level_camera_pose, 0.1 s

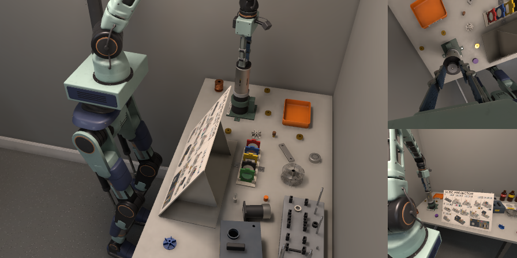R 193 847 1366, 1 100 0, -39 1 -92, 41. Base. Camera 1109, 0 66 75, 100 0 0
R548712592501600500461501408041 B500500500

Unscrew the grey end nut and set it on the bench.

R548712591501600500420501439041
